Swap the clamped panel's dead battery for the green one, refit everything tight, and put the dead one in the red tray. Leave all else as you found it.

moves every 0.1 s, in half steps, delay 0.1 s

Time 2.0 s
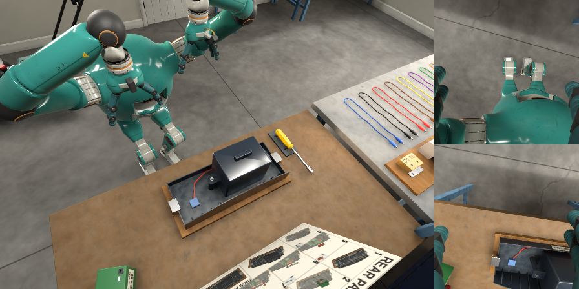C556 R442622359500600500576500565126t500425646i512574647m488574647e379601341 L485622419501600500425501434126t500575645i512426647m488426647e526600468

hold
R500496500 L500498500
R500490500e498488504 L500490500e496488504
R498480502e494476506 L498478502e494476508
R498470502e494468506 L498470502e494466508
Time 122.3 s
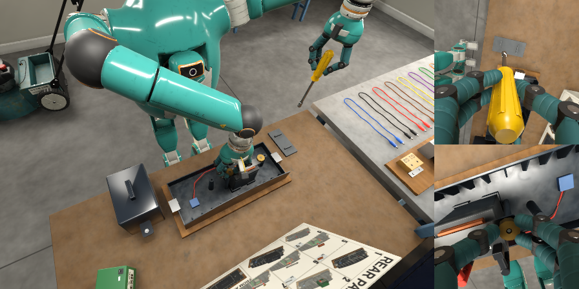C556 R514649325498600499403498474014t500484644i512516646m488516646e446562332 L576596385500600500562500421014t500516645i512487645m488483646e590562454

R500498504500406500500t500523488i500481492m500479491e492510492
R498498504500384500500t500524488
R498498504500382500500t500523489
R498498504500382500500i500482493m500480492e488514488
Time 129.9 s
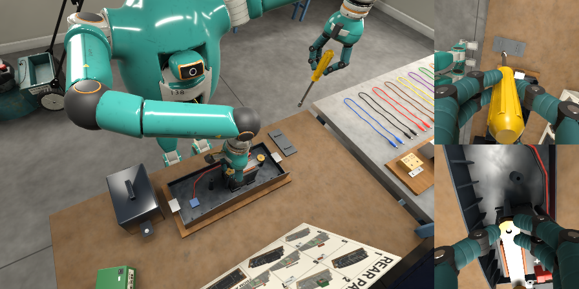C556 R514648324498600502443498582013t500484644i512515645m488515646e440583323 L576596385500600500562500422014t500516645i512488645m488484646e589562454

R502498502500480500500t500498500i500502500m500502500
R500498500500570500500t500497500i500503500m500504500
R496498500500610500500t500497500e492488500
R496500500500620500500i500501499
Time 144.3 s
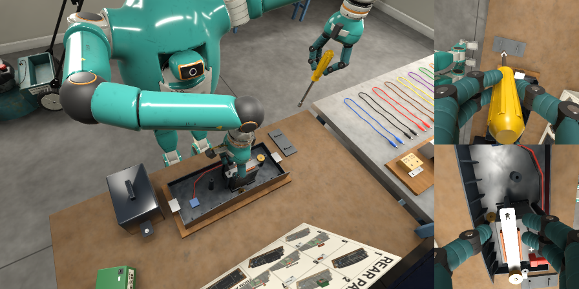C556 R514641325499600502480498598033t500474645i512525646m488525647e439578324 L576596385500600500562500421014t500516645i512488645m488484646e589562454

R498500500500614500500
R496500502500616500500 Lt500481491m500519491
R496498502500616500500e492482502
R496498502500614500500
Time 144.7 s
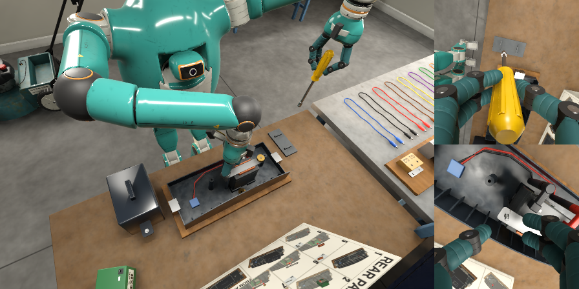C556 R513641325501600502553498585033t500474645i512525646m488525647e438576324 L576596385500600500562500422013t500516645i512488645m488484646e590562454

R498500504500614498500e496480504
R500502504500614498500 Lt500480490i500512495m500520491
R500498502500616500500
R500500502500616500500e504480508
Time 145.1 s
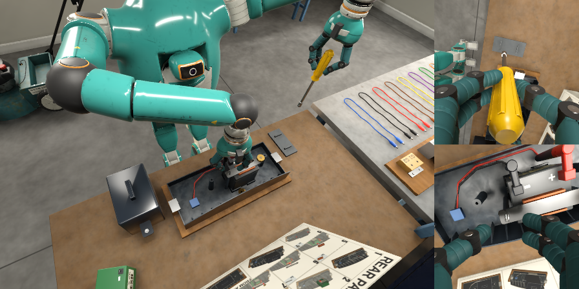C556 R513641325502600500600498504033t500474645i512525646m488525647e437571325 L576596385500600500562500422013t500516645i512488645m488484645e589562454

R502500502500614500500 Lt500479490
R502500504500614500500e508476510
R502500502500608498500
R500500502500568500500
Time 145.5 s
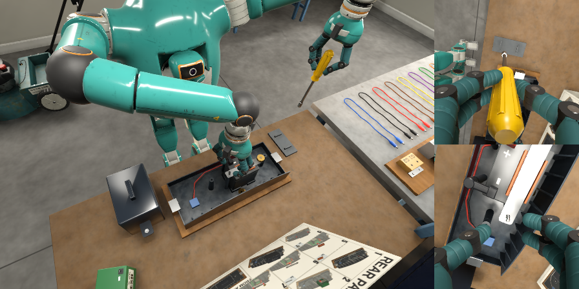C556 R513641326502600498569497428033t500474645i512525646m488525647e439566327 L576596385500600500562500422013t500516645i512488645m488484646e590562453

R500498500
hold
hold
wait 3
R500502500
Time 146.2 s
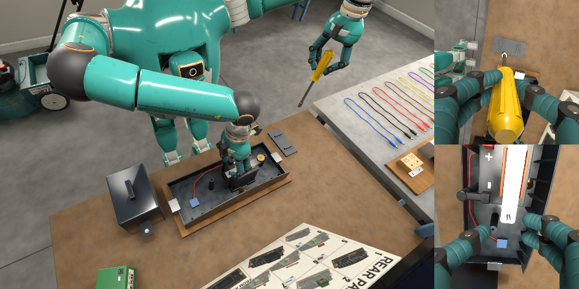C556 R513641326501600498561498421033t500474645i512525646m488525647e440566327 L576596385500600500562500422013t500516645i512488645m488484646e590562453

hold
hold
hold
R518486510500536500500
R538476519500574498500e539478527
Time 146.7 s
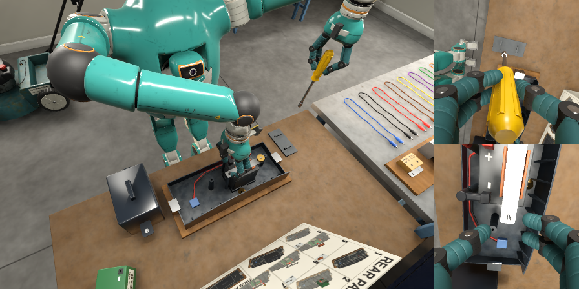C556 R514641326501600498559498419033t500474645i512525646m488525647e441565328 L576596385500600500562500421013t500516645i512488645m488484646e590562453

R549480525500586500500e551478535
R551490527500586500500e555488535
R553502527500586500500e557500535
R553502525498586500500e557500539
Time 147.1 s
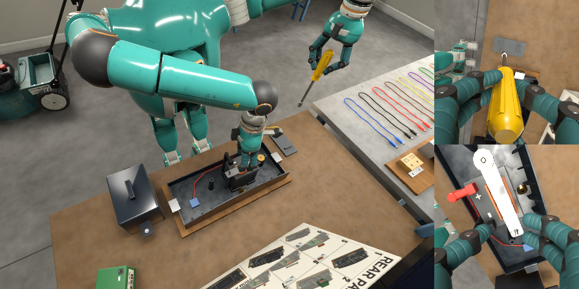C556 R524637332500600498498498400033t500474645i512525646m488525647e453563336 L576596385500600500562500422013t500516645i512488645m488484646e589562454

R553508527498586500500e557506541
R551514527500586498500e555512539
R546520523500586498500
R538528517498580500500
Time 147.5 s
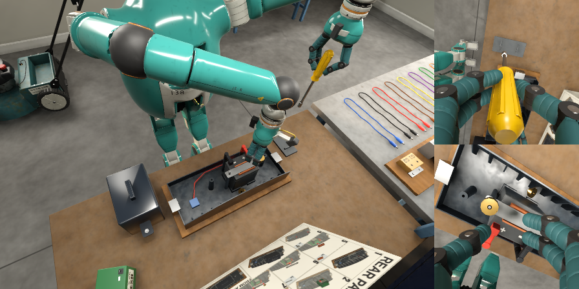C556 R536639337498600498438498422033t500474645i512525646m488525647e465565344 L576596385500600500562500421013t500516645i512488645m488484646e589561454

R522522512500550500500
hold
hold
R500500500
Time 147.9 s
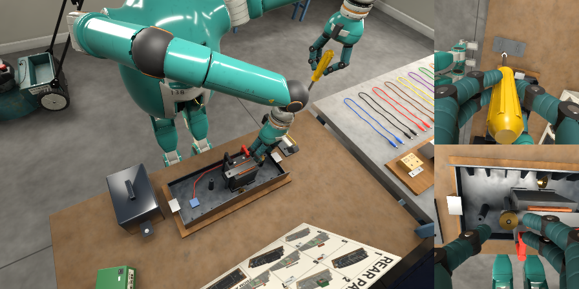C556 R540643339498600499417497444033t500474645i512525646m488525647e468568347 L576596385500600500562500422013t500516645i512488645m488484646e589562454

hold
R500502500500504500500
R500508500500522500500
R500514498498540500500
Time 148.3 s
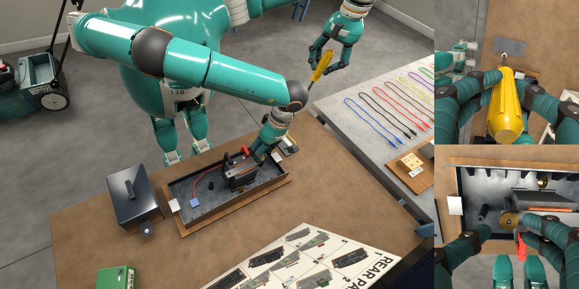C556 R540643339498600499415497447033t500474645i512525646m488525647e469568347 L576596385500600500562500422013t500516645i512488645m488484646e589562454

R502516498498548500500
R502516500500546500500e506500506
R500520500500528500500e504502504
R500518500500510500500t500504500i500496500m500496500
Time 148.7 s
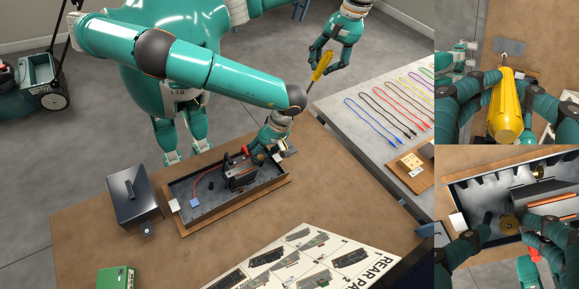C556 R540647339497600499403497477033t500474645i512525646m488525647e470569348 L576596385500600500562500422013t500516645i512488645m488484646e590562453

R500510500t500510500i500490500m500495500
Rt500505500m500495500
Rt500505500i500496500m500495500
Rt500503500m500495500
